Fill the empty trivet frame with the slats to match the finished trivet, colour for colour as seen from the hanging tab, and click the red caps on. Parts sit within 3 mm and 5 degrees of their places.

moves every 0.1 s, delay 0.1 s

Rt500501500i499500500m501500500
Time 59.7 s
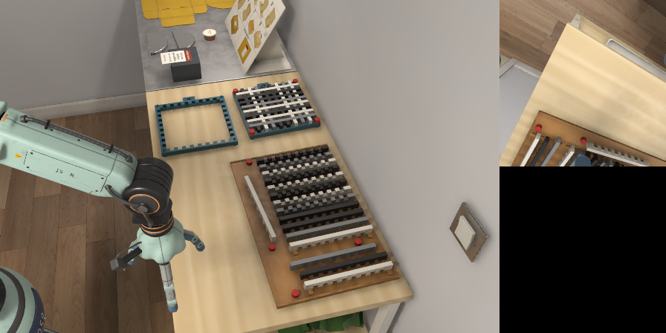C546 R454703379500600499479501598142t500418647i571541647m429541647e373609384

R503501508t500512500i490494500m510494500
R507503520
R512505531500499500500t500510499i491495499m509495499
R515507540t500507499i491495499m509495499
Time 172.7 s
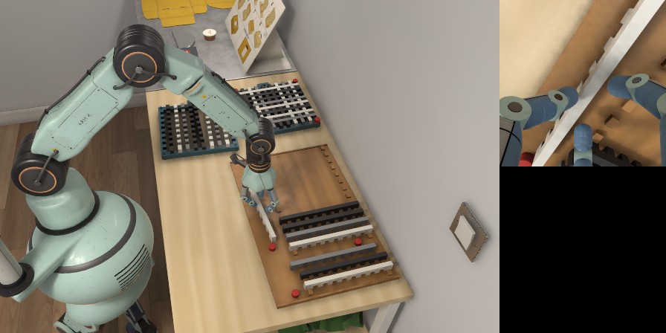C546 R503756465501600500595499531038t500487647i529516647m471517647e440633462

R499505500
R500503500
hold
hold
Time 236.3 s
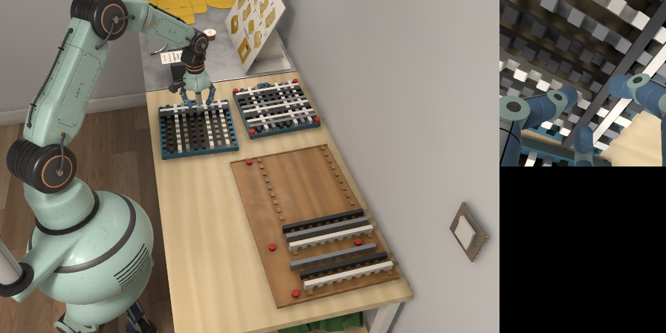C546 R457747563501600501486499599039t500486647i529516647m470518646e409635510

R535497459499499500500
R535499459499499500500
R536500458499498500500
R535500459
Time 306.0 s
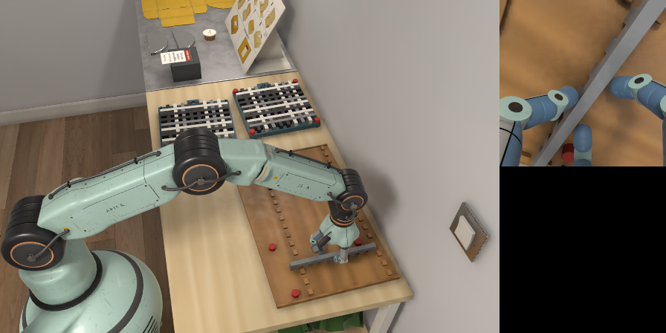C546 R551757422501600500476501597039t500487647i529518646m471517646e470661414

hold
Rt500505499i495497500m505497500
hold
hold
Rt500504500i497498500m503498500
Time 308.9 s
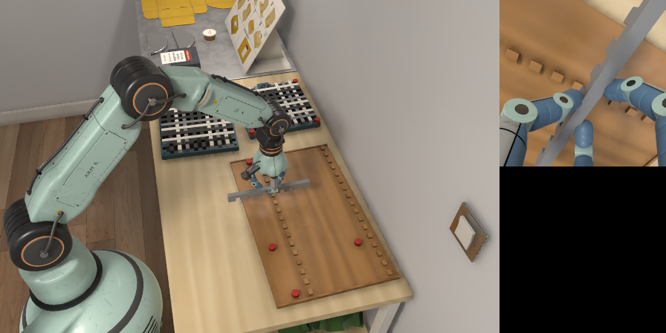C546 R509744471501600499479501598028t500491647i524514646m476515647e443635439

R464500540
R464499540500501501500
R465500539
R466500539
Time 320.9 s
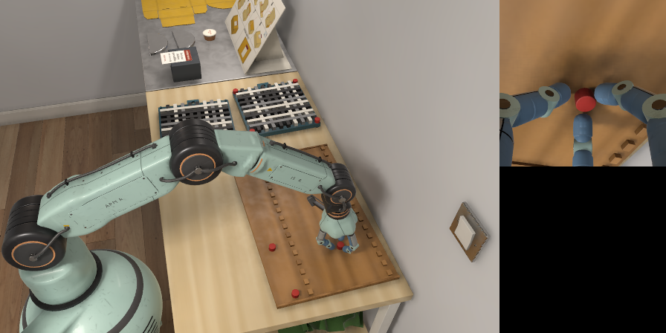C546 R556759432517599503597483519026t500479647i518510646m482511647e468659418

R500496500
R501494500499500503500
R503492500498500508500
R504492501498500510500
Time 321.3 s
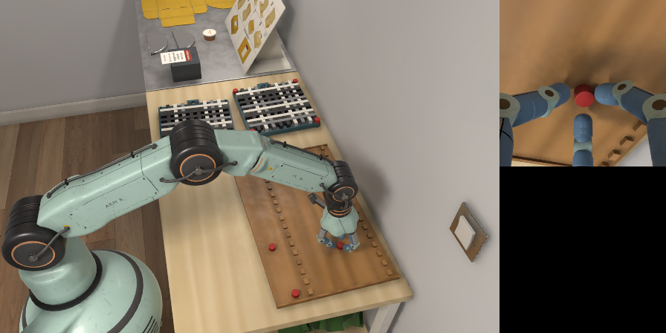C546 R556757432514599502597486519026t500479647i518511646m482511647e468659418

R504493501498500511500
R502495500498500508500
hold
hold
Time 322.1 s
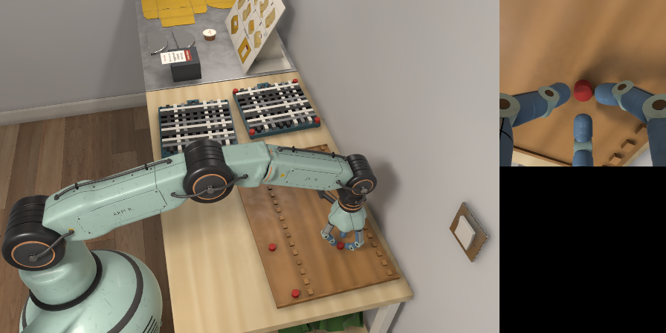C546 R557756432501600499598499519026t500479647i518511646m482511647e473673418

R500511500
R500508500
R500506500
hold
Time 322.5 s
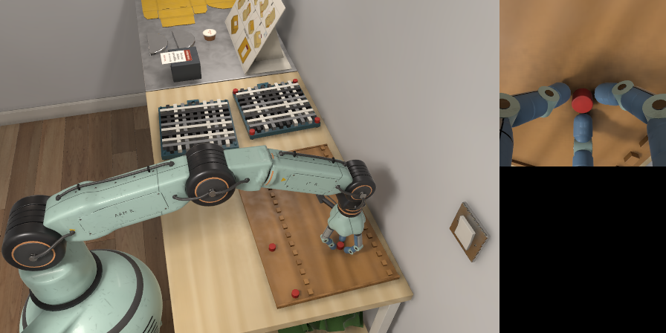C546 R557760432501600499598499519026t500479647i518511646m482511647e474675418

hold
R500500500t500505500i496497500m504497500
R500499500
Rt500505500m504497500
R500498500t500505500i496498500m505497500
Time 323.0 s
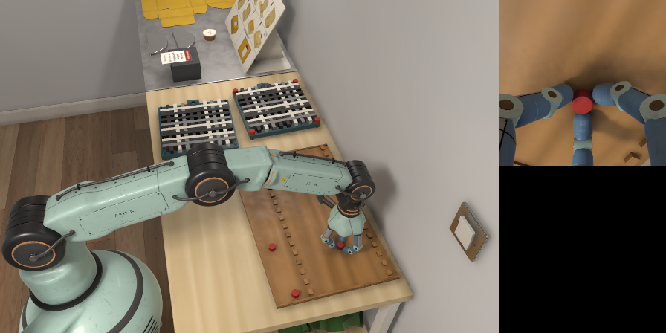C546 R557760432501600499598499519020t500483647i515509647m485509647e474675418

R500490501t500501500i499500500m505497500
R498481504t500504498i494497497m506497497
R490477514500503500500t500509495i488493493m512493493
R481477525500506500500t500511494i485491491m514492491
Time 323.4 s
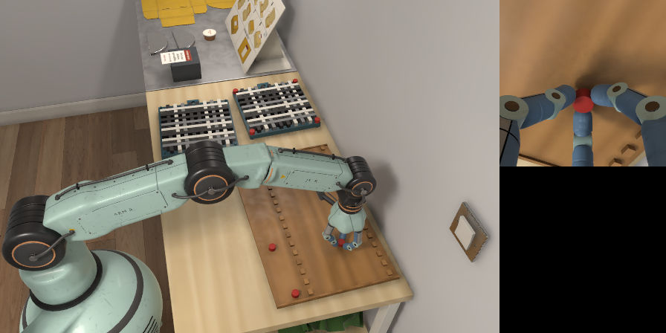C546 R557756432501600499598499519016t500484647i514508647m487508648e473673418

R474481534500508500500i486492492
R471487538500510501500
R469492541500510501500t500510495i486492492
R468496542500510500500i485492492
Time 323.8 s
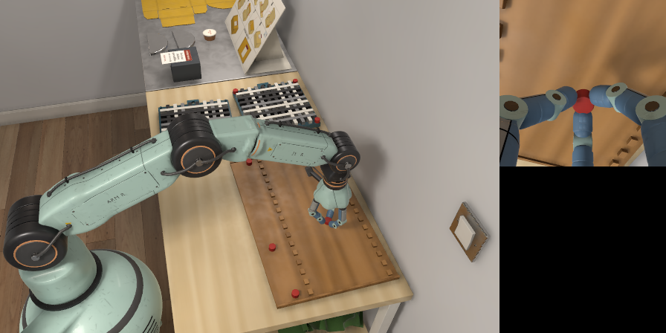C546 R547748446501600499600499508014t500486646i514508646m488507647e466659426

R468498541500510500500t500511495m514492491
R469500541501510500500i485491491
R469500542501510501500m515492491
R469500542500510501500t500511494i484491491
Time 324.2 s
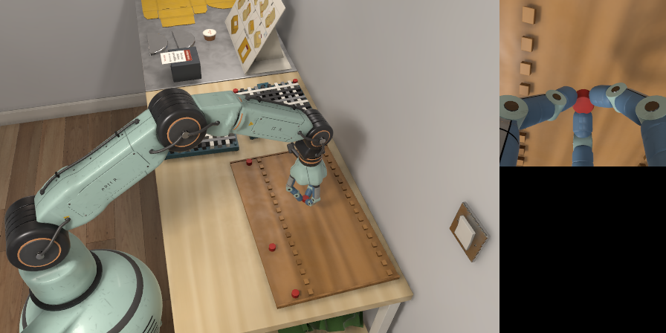C546 R534747465501600500600499493014t500486646i513507646m488507646e458651436

R469500541500510500500
R469500542500510500500
R468500542500510501500
R469500541501510501500
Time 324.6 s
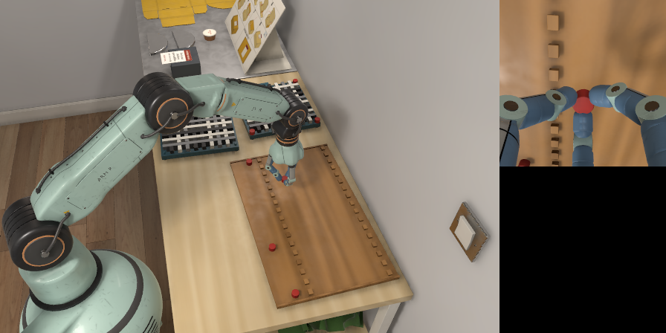C546 R520747483501600499597499477014t500486646i514507646m488507646e450649446

R469500541501510500500
R469500542500510500500
R469500541500510500500
R468501542501510500500
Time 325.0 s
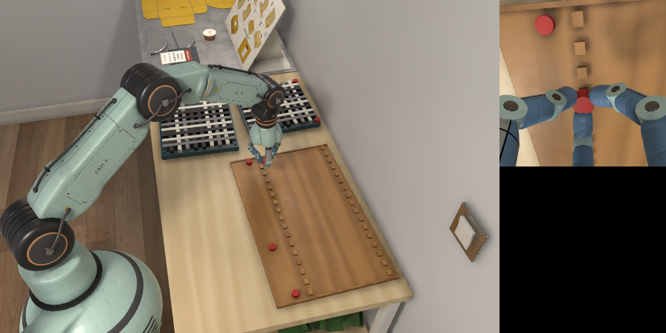C546 R507747502501600499593499463013t500486646i514507646m488507646e443649455

R468502542501510500500
R469503541500510501500
R471505539500510501500
R476508533501508500500
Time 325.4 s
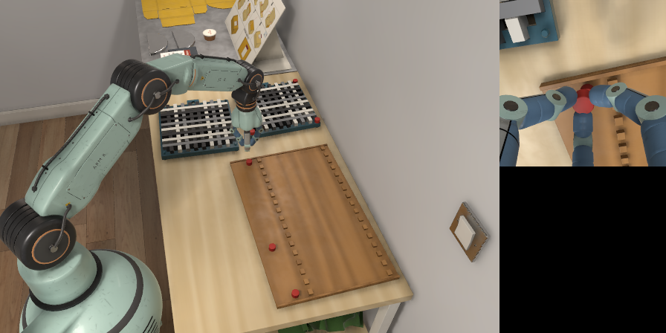C546 R492748522500600499585499447013t500486646i514507646m488507646e435654466

R483512523501505500500
R491515512500503500500
R497511505
hold
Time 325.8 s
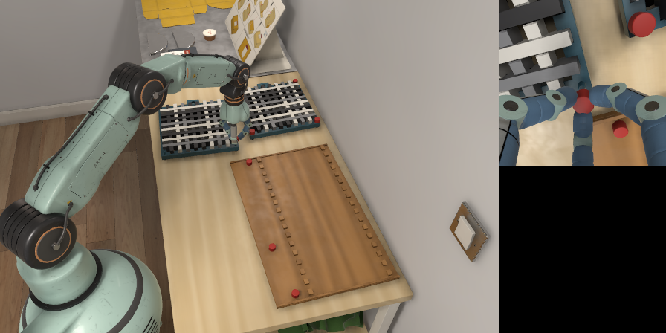C546 R486752531501600500581499442013t500486646i514507646m488507646e433658469

hold
hold
R501500499501500500500
R501502498
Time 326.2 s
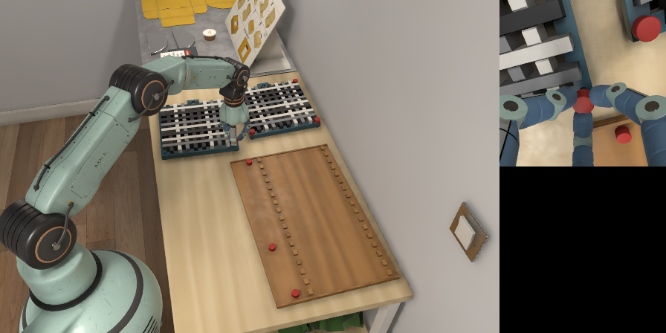C546 R486754531501600500581499441013t500486646i514507646m488507646e433659470

R500503499
R500503500
R500504500
R500504500
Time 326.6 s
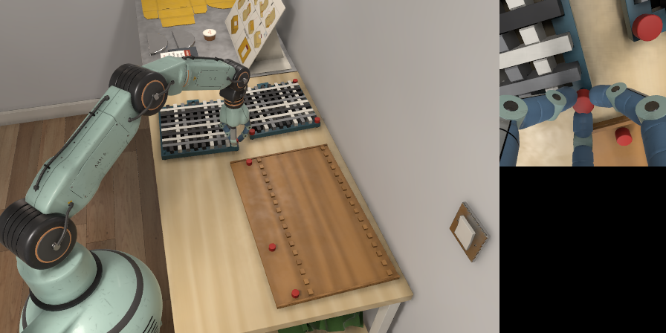C546 R486755531501600501581500441013t500486646i514507646m488507646e433659469

R500503500
hold
hold
hold
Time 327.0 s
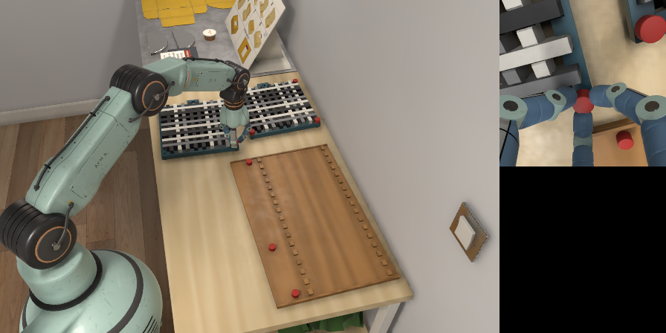C546 R486756531501600501581500441014t500486646i514507646m488507646e433659470

Rt500506498i491496496m508495496
Rt500501500i499500500m501500500
Rt500498500i502501500m498501500
Rt500498500i502501500m498502500
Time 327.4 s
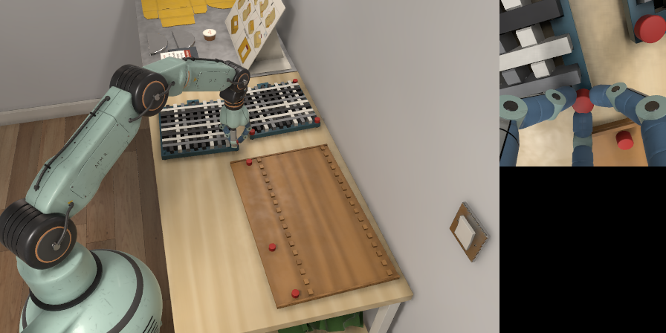C546 R486756531501600501581500441015t500485646i514508647m487507647e433659470

Rt500498499
hold
hold
Rt500499500
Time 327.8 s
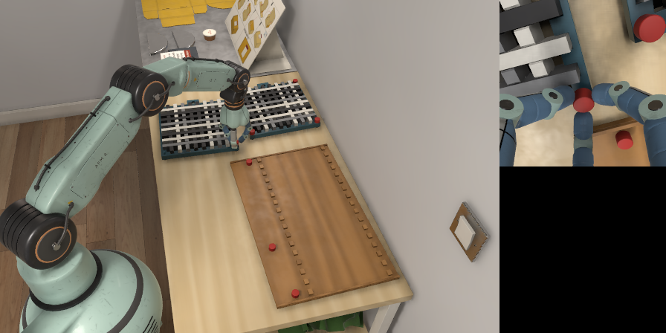C546 R486756531501600501581500441019t500483645i516509647m485509647e433659470

R500498500
R500496500t500499501
R500493500m499500500
R501492500i501501500m498500500
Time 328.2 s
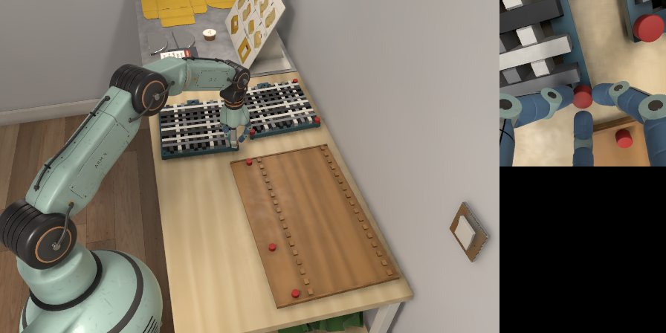C546 R486755531501600501581500441020t500482645i516509647m485509647e433659469

R501494499t500499500
hold
R500500500
Rt500499501
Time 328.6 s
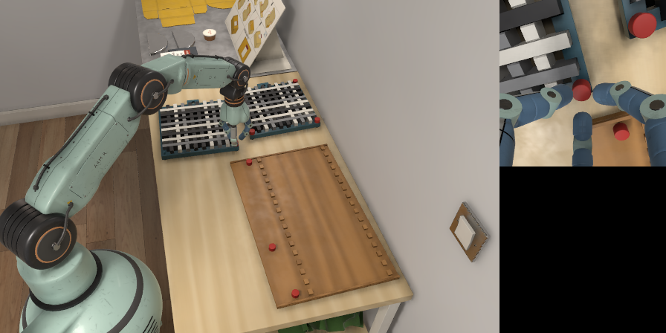C546 R486753531501600501581500441022t500481646i517509647m484509647e433658469

hold
Rt500504500i496498500m505498500
Rt500505500
Rt500505500i495498500m505498500
Rt500505500i495497500m505497500
Rt500505500i495497500m504497500
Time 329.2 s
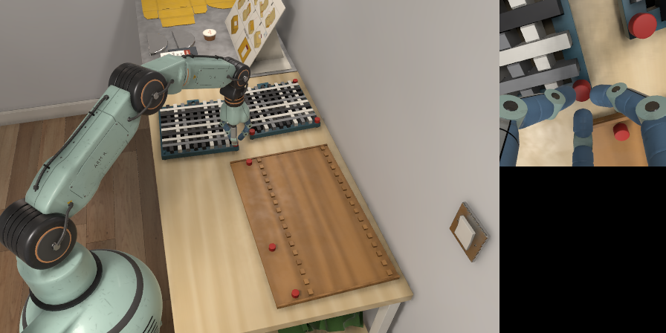C546 R486753531501600501581500441014t500485647i513508647m488507647e433658469

Rt500505500i495497500m505497500
Rt500505500i495497500m505497500
Rt500505500i495497500m505497500
Ri497498499m502499499
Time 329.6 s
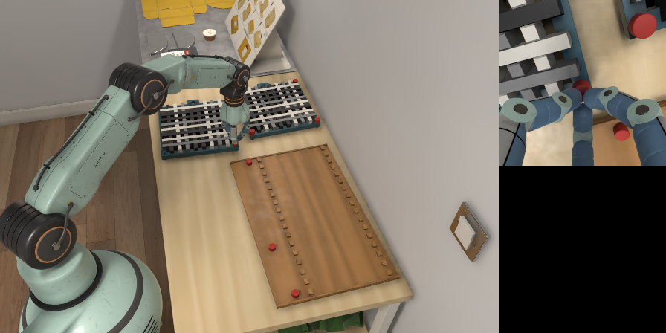C546 R486753531501600501581500441002t500491647i508505647m493504647e433658469

R500502500t500505498i494496497m506496497
R500505500t500505497i493496496m507496496
R500508500
R500509500
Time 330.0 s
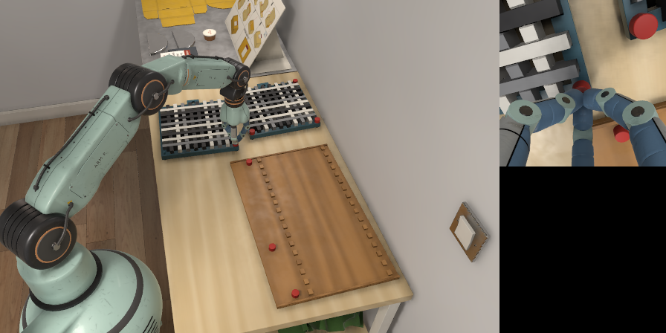C546 R486754531501600501581500441000t500493647i507504647m494504647e433658469

R499515500t500505498
R499518500t500516491i480489486m521489486
R499520501499500501500t500527482i468482471m533481471
R500521501t500532475i462478460m539478460
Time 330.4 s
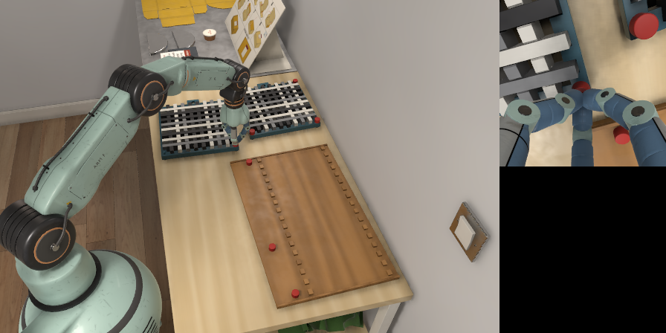C546 R486754530501600501581500441000t500493647i506503647m494503647e433659469

R500521501t500531476i463479462m538478461
R500516502
R500508502
R500501502
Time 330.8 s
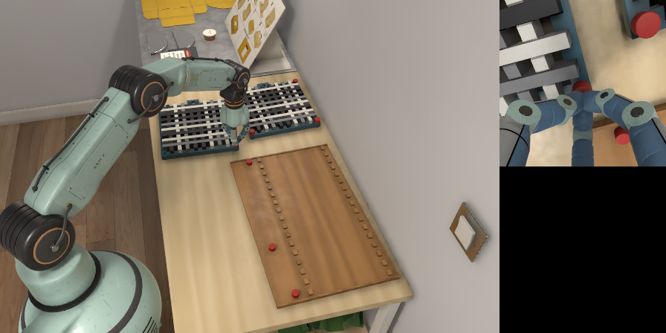C546 R486754530501600501581500441000t500495645i505503646m495503646e433659469

R500494501
R500491501
hold
R500498500
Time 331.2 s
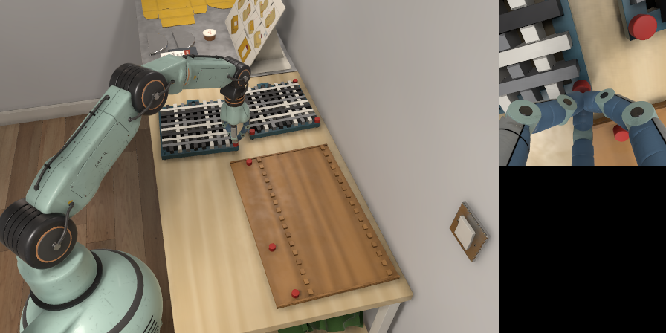C546 R486752531500600500581500441000t500495646i505503646m495503646e433658469

hold
hold
R501493494t500527480i467480467m534480466
R504487486500502500500t500510491i483490485m517490485
R508488473500504500500t500491499i505503498m495503498
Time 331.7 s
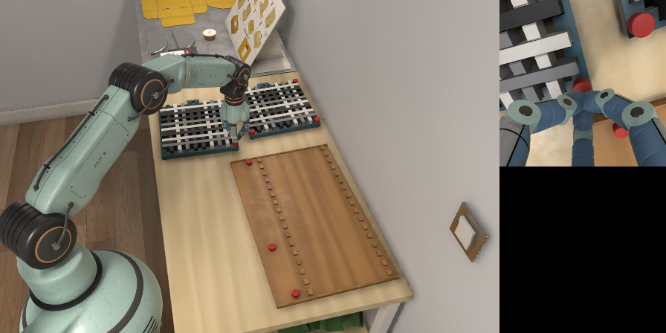C546 R486751530500600500581500441000t500495646i505503646m495503646e433657468

R511493461500506500500t500483501i514509501m486509501
R514496453500507500500i514509502m486509502
R515498451500507500500m490506502
R515499449499508500500t500498501i504502501
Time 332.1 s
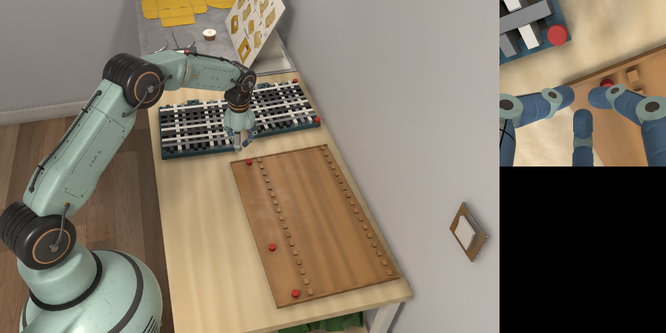C546 R491747512501600501575500434025t500479646i517510646m483510646e434643458

R515499449499508500500
R515500449499508500500t500501500
R515500450499507500500
R515500450499507500500i499499500m501499500
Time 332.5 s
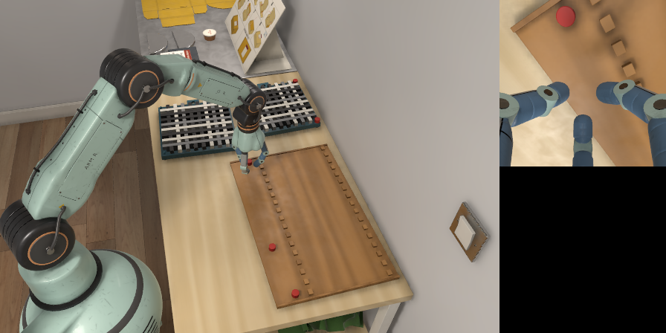C546 R497747492501600501568500426028t500478647i519511647m481511646e436637450

R516500449500508500500
R515500450500508500500
R515500449499508500500
R515500450499507500500
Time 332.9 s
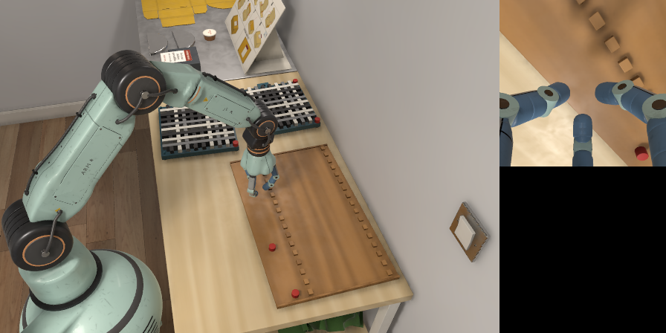C546 R504747467501600501558500418026t500478647i518510647m482510646e441632437

R515500450499507500500
R516500449499508500500
R515500450499508500500
R515500449500507500500
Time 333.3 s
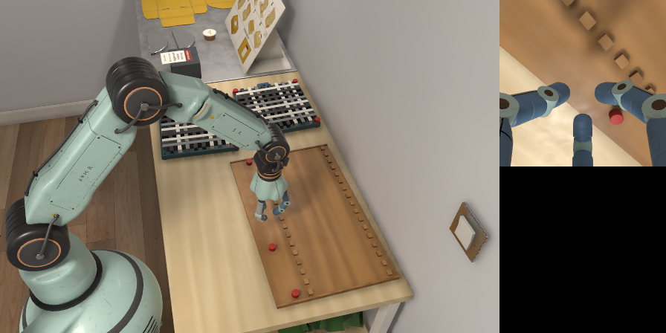C546 R509747448500600500549500413026t500478647i518510647m482510646e444630428

R515500449500507500500
R515500450499508500500
R516501450499508500500
R516503450499507500500
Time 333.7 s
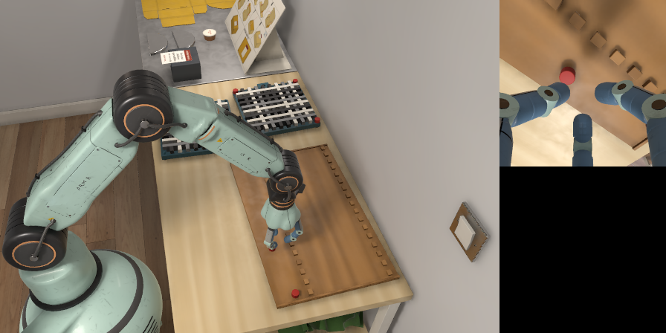C546 R515747426500600500539500408026t500478647i518510647m482510646e448630417

R515505451499507500500
R514506453499507500500
R512509461500506499500
R508514475500504499500
